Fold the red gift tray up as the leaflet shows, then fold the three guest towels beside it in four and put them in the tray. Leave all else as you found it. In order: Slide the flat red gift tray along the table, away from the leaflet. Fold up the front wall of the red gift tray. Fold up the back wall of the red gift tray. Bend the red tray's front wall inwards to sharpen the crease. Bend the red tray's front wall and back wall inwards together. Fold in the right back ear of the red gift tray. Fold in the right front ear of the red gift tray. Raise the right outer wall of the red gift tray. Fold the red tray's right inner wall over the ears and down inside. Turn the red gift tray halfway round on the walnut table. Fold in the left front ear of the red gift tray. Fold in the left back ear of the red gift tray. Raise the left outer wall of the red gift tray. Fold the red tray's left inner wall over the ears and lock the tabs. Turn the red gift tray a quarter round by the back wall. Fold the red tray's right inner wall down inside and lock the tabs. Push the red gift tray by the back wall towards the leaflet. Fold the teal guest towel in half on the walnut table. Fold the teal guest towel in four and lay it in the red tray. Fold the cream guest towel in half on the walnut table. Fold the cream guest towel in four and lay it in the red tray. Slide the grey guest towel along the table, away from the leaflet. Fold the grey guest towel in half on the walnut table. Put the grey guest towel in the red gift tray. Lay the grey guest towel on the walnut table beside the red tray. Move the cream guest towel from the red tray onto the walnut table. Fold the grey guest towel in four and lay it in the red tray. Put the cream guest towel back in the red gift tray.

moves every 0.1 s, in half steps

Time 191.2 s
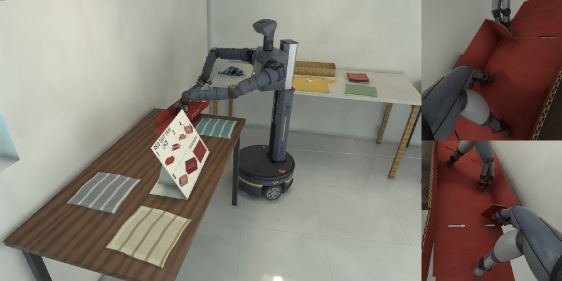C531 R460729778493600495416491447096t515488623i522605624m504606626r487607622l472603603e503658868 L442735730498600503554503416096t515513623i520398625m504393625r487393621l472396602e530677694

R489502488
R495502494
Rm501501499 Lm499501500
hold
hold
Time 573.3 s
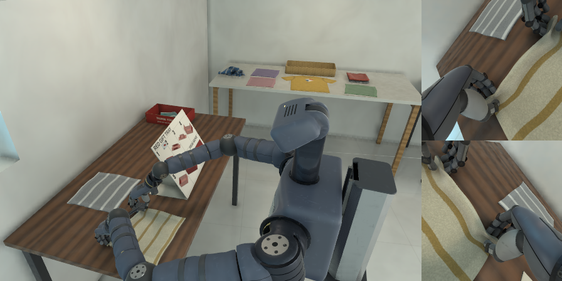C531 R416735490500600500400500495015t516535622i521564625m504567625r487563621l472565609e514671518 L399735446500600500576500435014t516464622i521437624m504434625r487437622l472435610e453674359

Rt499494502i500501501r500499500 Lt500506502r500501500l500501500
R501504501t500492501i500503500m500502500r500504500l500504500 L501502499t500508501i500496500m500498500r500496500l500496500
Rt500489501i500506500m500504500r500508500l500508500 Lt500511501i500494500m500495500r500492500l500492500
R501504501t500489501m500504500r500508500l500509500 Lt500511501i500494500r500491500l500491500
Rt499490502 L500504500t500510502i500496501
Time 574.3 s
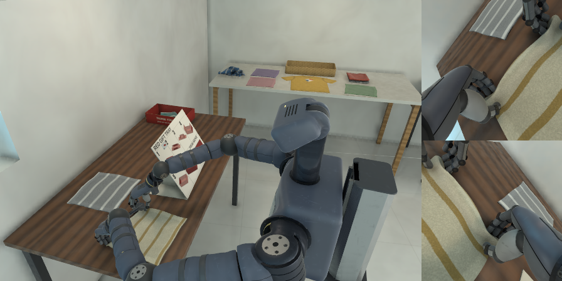C531 R417735490500600500400500495016t516535622i521565624m504568625r487566621l472568609e515671518 L399735446500600500576500435019t515466622i521433624m504432624r487434622l472432610e453674358

Rt501513496i500493498m500495499r500498500l500497500 L500504500t502484496i500508499m500504499r500501500l500502500
R500502500t500505499r500498500 Lt501486495i499508498m500505499r500502500
R503500500t499500500i500498500r500498500 Lt500493498i499505499r500503500l500503500
Rt499498502i500499501r500498500l500498500 L501500499t499500501i500502500m500502500r500504500l500503500
Rt499496502i500500501m500500501r500498500l500498500 Lt499504502i500501500l500503500
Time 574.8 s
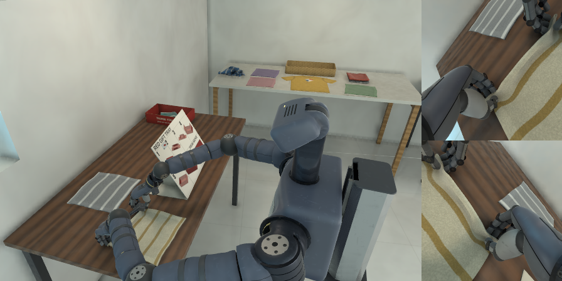C531 R417735490500600500400500495008t516541621i521563624m504564624r487563621l472565609e515671518 L399735446500600500576500435004t516456620i521438624m504437624r487438622l472435610e453674358

Rt499495503i500501501r500498500 Lt499506503i500500501m500500501r500503500l500503500
Rt499495502r500498500l500498500 Lt499506502
Rt499494501r500499500l501500500 Lt500507502r500500499l500500499
R503504500t499493502i500501500m500501500r500501500 L501502499t499508503i500498501m500499501r500498500l500498500
Rt499492502i500499500m500498500r500502500l500502500 Lt499510503i500500501m500500501r500497500
R503504500t500498501m500499500r500499500l500498500 L501504499t499511502
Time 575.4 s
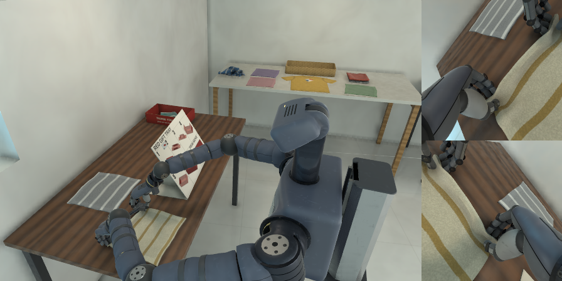C531 R417735490500600500400500495014t515536623i521564625m504565625r487562621l473564609e515671518 L400735445500600500576500435013t515463623i521436626m504436625r487438621l472436609e453674358

Rt501505498i500496499m500498499 Lt500510502m500501500
Rt501512496i500493498m500497499r500497500 Lt500509502
Rt501513496i500493498m500497499 Lt500505501i500502499r500503500l501502500
R500502500t502518493i499490497m500495499 L501506499t501494498i500506498m500503499r500507500l501506500
Rt502517492i499490496m500495498l500499500 L503506497t502485495i500510497m500505498
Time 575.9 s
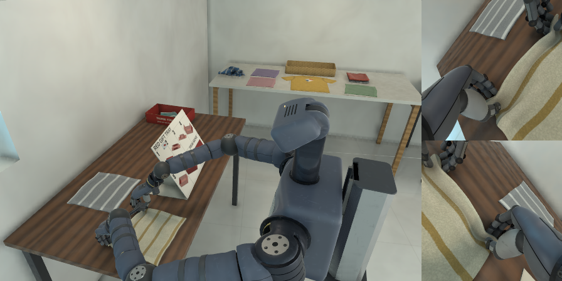C531 R417735490500600500400500495003t516542621i521560624m504562624r487559621l473562609e515671519 L400735445500600500576500435015t515468624i521440625m504438625r487440622l473438610e453674358

R500502500t502516493m500495498r500499500 Lt503478492i500512496m501506497
Rt502516493i500489496m500495498l500498500 Lt502480492i500510496m501505498
R501502501t502517492r500499500 L500502500t502481492i499510496m500505498l500501500
R503502500i500488496m500494498r500499500 L501502499t502481492r500501500
R503502500t502517492 L503502497t502481492i499511496m500505498l500502500
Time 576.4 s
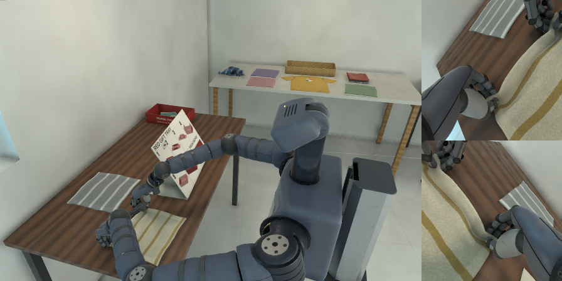C531 R418735490500600500400500495002t516544621i521560624m504561624r488558621l473560609e516671519 L400735445500600500576500435002t516459622i520443624m504441624r487444622l473442610e453674357

R504502502 Lt502481492i500512496m501506499r500502500
Rt502518492i499487496r500499500l500499500 Lt503481491i500513495m501506498
Lt502480491i500514495m500507498r500502500l500502500
R500498500 L501500499
R501494499t502518491i499486495m500493498r500499500l500499500 L501494499
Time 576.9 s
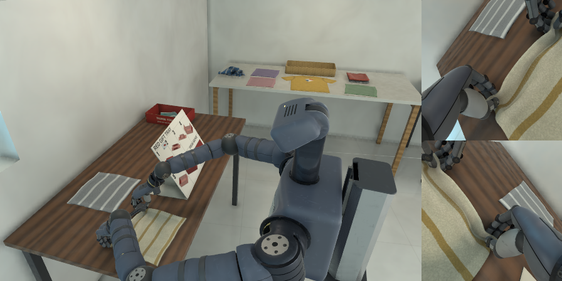C531 R418735490500600500400500495002t517544622i522560625m504560624r488557621l473559609e516671519 L401735445500600500576500435002t516459622i521443625m504442624r487446622l473444610e453674356

R503488500t502519491 L501488499t502479491i499514495r500501500
R503484500r500499500 L503484500m501507498l500501500
R504480499 L504480499t502478490i498515494r500501500
R506480497r500499500l500499500 L506480497m500507497r500502500l500501500
Ri499486495 L504486499t502477490i499516494m500507497l500501500
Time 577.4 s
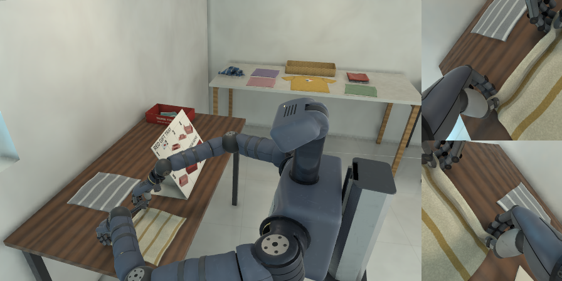C531 R419731490500600500400500495001t517544622i522560625m503560625r488556621l472558609e517669521 L401731444500600500576500435001t516459623i520443625m504443625r487448622l473446610e452672355

R501496499
hold
Rt502520491m501493498 Lt502476489m500508497r500501500l500501500
hold
Ri498485495
Rr500499500l500499500 Li498517494l500501500
Rt502521490m500492497 L501500501
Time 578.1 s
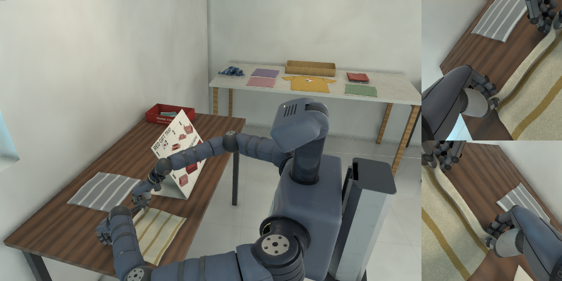C531 R419731489500600500400500495001t516543622i521560625m504559625r488555621l472557609e517669521 L402730444500600500576500435001t517460623i522444626m503444625r487450622l472447610e452672355

Ri499484494 Li498517493
Rr500499500 Lt502474488m501508497r500501500l500501500
hold
Li496516493
R504490499500500503500 L504490499501500501500r500501500
R514472495503500509500 L514474495503500509500m501508496
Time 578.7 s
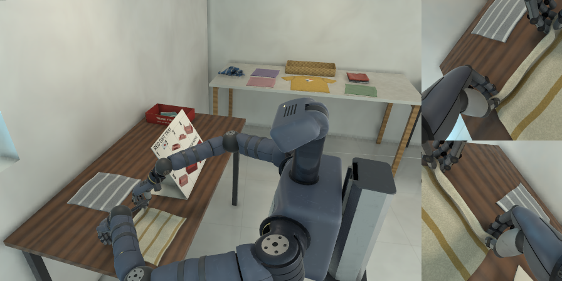C531 R420730489499600500400499495001t516543622i520560625m504559625r488554621l472556609e518669522 L402730445499600500576501435000t517460624i521444626m504445625r487451622l472449610e452672354

R523460492505500514500l500499500 L520460489505500514500t502474488i499517493e499482463
R527458488506500516500e529482528 L527458488506502516500
R530462488506500516500e526484525 L530462486506500516500
R533466488506500516500 L533466486506500516500
R537472487508500514500 L535470484506500516500
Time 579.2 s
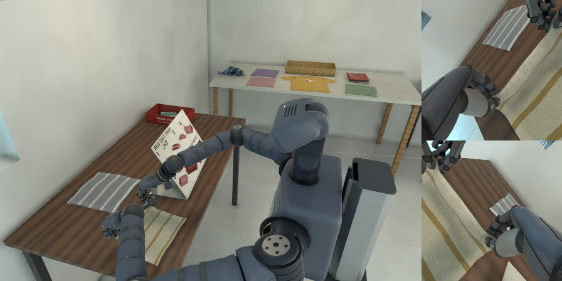C531 R426720487485599506401485494001t516544622i520560625m504559625r488554621l472555609e525665529 L409720441485599506574515435000t518460624i524444626m504445625r487451622l472449610e453669344

R540476484507500513500 L539474483505500514500
R543480482505500514500 L542480480505500514500
R544486483506500516500 L545486480505500514500
R546492482506500516500 L546492479505500514500
R546494482505500514500 L546494479506500516500
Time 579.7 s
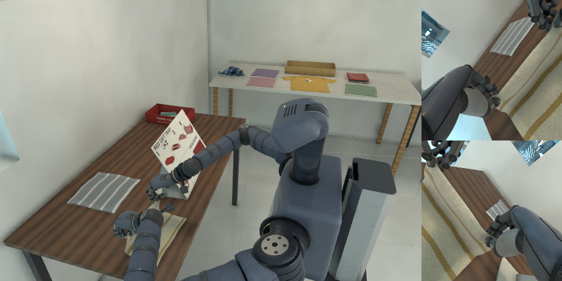C531 R437715483471595512404472493001t516544622i520560626m504559625r488554621l472555609e534668534 L419715437471595511571529436000t518460623i524444626m504445625r487451622l472449610e456671334

R547498483505500514500e528512512 L545500478506500516500e514512471
R547504483506500516500 L543506479505500514500l500501500
R547512483508500514500t502521490 L543510479505500514500
R546516482507500513500 L545514480506500516500
R544520483505500514500 L543520479506500516500
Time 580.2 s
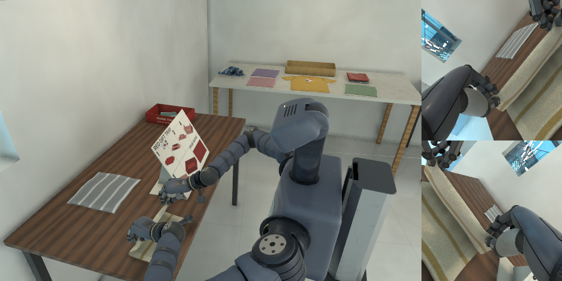C531 R449716478458589517409459491001t516544622i520561626m504559626r488554621l472555609e541674536 L431716431458589517566543438000t518459623i524444626m504445625r487451622l472450610e460677327

R543526485506500516500r500499500 L542526480505500514500
R539528486506500516500m501492496 L537530482505500514500
R534530487507500513500t502521490e520530498 L532532484505500514500
R529532490504500510500e514522498 L529530487504500510500
R523530492e513520496 L523530490
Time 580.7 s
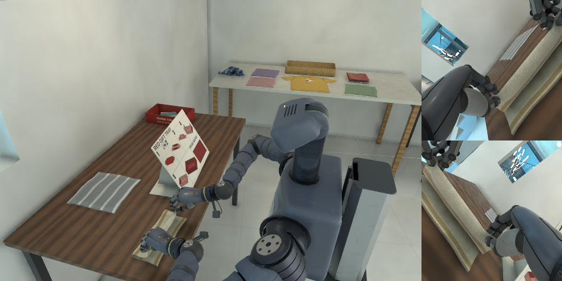C531 R459723474447582521415448489000t516545622i520561626m504559626r488553621l472555609e547682536 L440723427447582521560554441000t518459623i524443626m504446625r487451622l472450610e465686323

R520528495e511516498 L516528491
R516524496 L514526492
R513526496 L512526492e504506499
R509526497 L506524495
R504522499 L503520497
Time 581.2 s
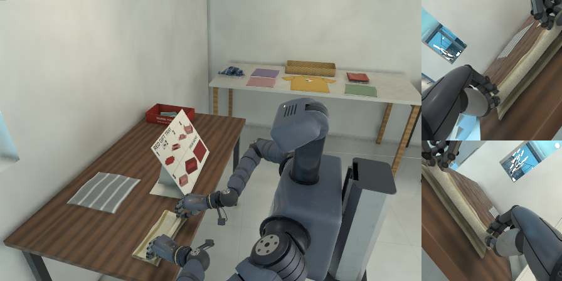C531 R463730473446582521416448489000t516545622i521561626m504559626r488553621l472555609e550686535 L444730426447582521560554441000t518458623i524443626m504446625r487451622l472450610e467689322

L501512499
hold
hold
R494500505 L493498501
R488498508 L487498504
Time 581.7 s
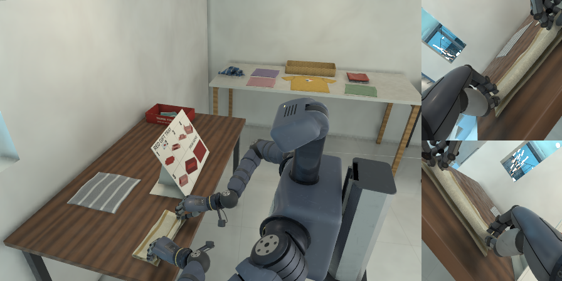C531 R463731473446582521416448489000t516545622i521561626m504559626r488553621l472555609e550687534 L444731426447582521560554441000t518458623i524443626m504446625r487451622l472450610e467690322

R484498509 L483498505
R481500509 L481500506
R483500508 L481500506i496519492
R486502508t502520490 L484502504
Rt501513494i500486495m500493497r500502500l500502500 L490500501t499483493i496514495m500504498r500497500l500497500
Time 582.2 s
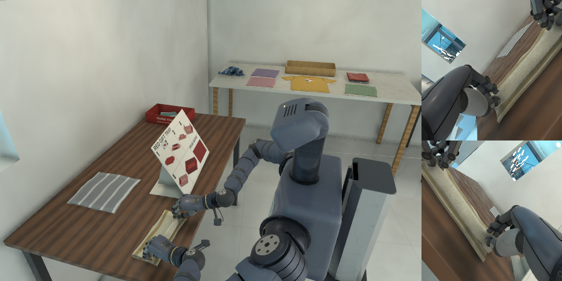C531 R459731474447582521416448489000t516545622i521561626m504559626r488553621l472555609e549687534 L440731427447582521560554441000t519458623i524443626m504446625r487451622l472450610e467689324

R497498503t499499500i500494498m500498499r500506500l500506500 L497498500t497496498i497505497m500499499r500493500l499492500
R501496501t499487502i500501499m500503499r500510500l500509500 L500496497t497510501i498495499m500491501r500490500l499484501
R504494502t498487502i500500499m500502499r500507500l500507500 L502496496t497507501i499499499m500495501l500492500
R506492500t498482502i500507500m500508500r500509500l500509500 L504494496t497516501i499491499m500488501r500491500l501493499
R506490497t499492501i500504501m500504501r500504500l500504500 L507490499t499506501i499496500m500497500
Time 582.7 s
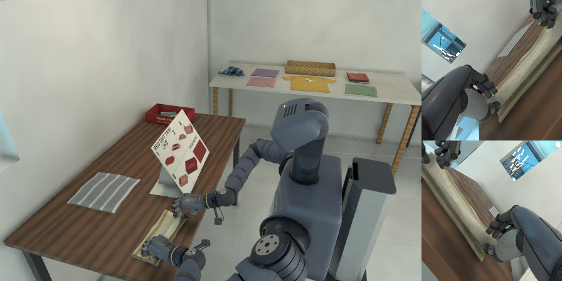C531 R460730474447582521415448489021t515528625i521564625m504564625r488564621l472567609e549686535 L441730426447582521560554441019t515470624i521437625m504436626r487439621l472437609e467689323

R507488496t500492500i500508500m500508500r500508500l500507500 L510488499t500510500i500491500m500492500r500489500l501491500
R510486496t500499500i500503500m500503500r500503500l500503500 L510486496t500502500i500497500m500498500r500495500l500494500
R513482493t500494500i500507500m500507500r500507500l500507500 L512482495t500507500i500492500m500492500r500491500l500491500
R514480492t500498500i500503500m500503500r500503500l500503500 L514478495t500502500i500498500m500497500r500498500l500497500
R516476494t500494500i500506500m500506500r500506500l500507500 L517476495t500507500i500493500m500493500r500493500l500493500e494488497
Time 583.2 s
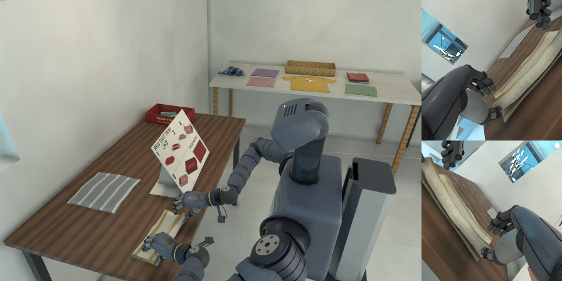C531 R463726473447582521415448489034t515522625i521572625m504572625r487572621l472574609e550685535 L444725425447582521560554441033t515477624i521429625m504429625r487429622l472426609e467688322

R516472494t500497500i500502500m500502500r500502500l500503500e498484507 L519472494t500503500i500498500m500498500r500498500l500498500
R516470494t500494500i500505500m500505500r500505500l500506500 L516470494t500507500i500494500m500494500r500494500l500494500
R516470494t501497500i500503500m500503500r500503500l500502500 L514470492t500503500i500497500m500497500r500497500l500497500
R513468496t501495500i500505500m500505500r500505500l501504500 L512468495t500505500i500495500m500495500r500495500l500495500
R509466497499500499500t500497500i500503500m500503500r500503500 L509466495
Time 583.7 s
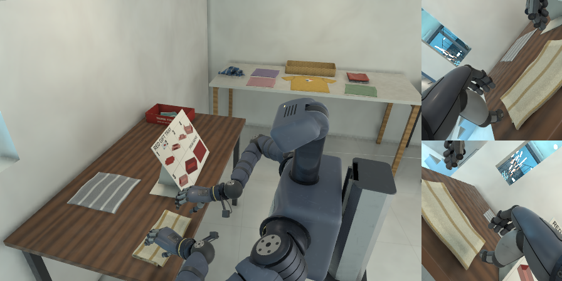C531 R467717471447582521415448489047t515516625i521578625m504578625r487578621l472580609e550682537 L448717424447582521560554441047t514484624i521422625m504422626r487422622l472419610e466685321

R503462506495500491500t500496500i500504500m500504500r500504500l500504500 L498464489499500493500
R499460514488500484500t500497500r500503500l500503500 L487462480496500484500i500499500r500499500
R498456518485500481500t500496500i500504500m500503500r500504500l500504500 L483460475498498480500i500499500
R498454518484500480500m500503500r500503500l500503500 L483460475498498480500
R498454518484502480500t500496500i500503500m500503500r500503500l500503500e508446514 L483460475498498480500e501448472
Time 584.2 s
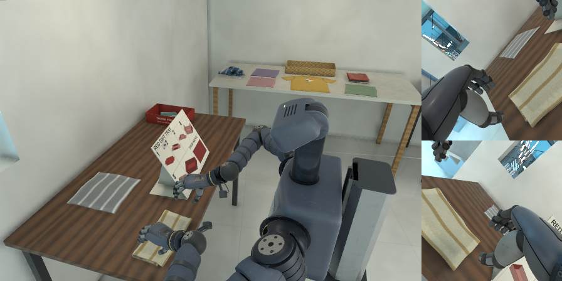C531 R467706475460591511408460494057t515511625i521583626m504583625r487584621l472586609e552672540 L445707418459589519568543441050t514486624i521420625m504421626r487420622l472418609e466675315

R496456520484502480500t500496500i500503500m500504500r500503500l500503500 L483460475498498480500t501501500m500499500r500499500l500499500
R496458520484500480500i500503500r500503500l500501500 L483460475498498480500
R498460515485500481500l500501500 L483460475498498480500
R500474511491500487500l500501500 L483460475498498480500
R500490503496500496500 L484464477496498481500
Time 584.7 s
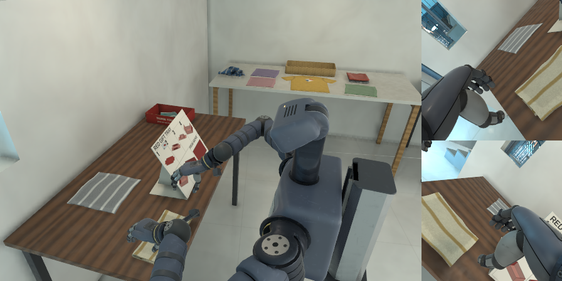C531 R467697479474597500403474499064t515507625i521586626m504586625r487587621l472589609e554661543 L441697411476596516576529441051t515486624i521420625m504420626r487420622l472417610e468664308

L489476485498500489500
hold
hold
hold
R502524482500498500500l500499500 L519524523500504500500t500501500i500499500m500499500r500499500l500499500
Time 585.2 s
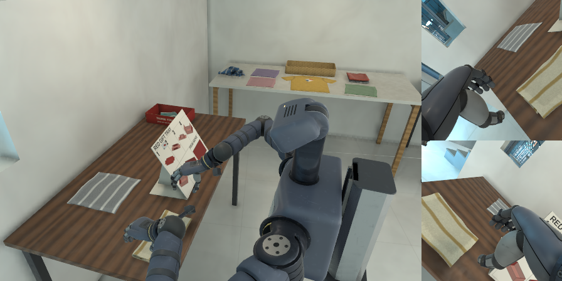C531 R467698478474597500404474499064t515507625i521586626m504586625r487587621l472589609e554661543 L441695410479596516576526441052t515486624i521420625m504420626r487419622l472417610e469661307

R501548463499496501500r500499500l500498500 L535546547501508501500i500498500
R499556457500494503500t500505500i500498500m500498500 L538554555501510501500
R499552460500494503500t500502500r500498500 L533550554501510501500t500501500m500499500r500499500l501499500e476530544
R501550463500494503500t500507500i500496500m500498500 L532548549501508501500
R503548468500492503500t500499500i499500500m501500500l500499500e486530488 L531546542503508503500t500501500i500499500r500499500
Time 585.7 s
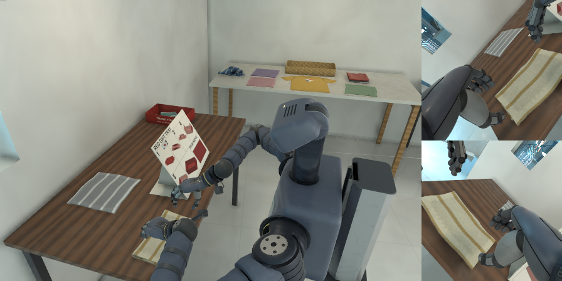C531 R467712467472596498404472494057t515512625i521583626m504584625r487585621l472587609e548670539 L450709424479596519571528435054t515488624i521419625m504418626r487418622l473416609e462670318

R500544473500492503500t500504500i500498500m500498500r500499500e489522491 L526546536504510502500t500501500
R499542479500494503500t500499500i500499500m500499500r500499500l500499500 L521542532503510500500t500501500m500499500r500499500l500499500
R499538484498494504500t500499500i500499500 L517540525501510501500t500501500
R500536492r500499500 L512538519503510503500t500501500i500499500r500499500
R500532497500498503500 L507538510501508501500
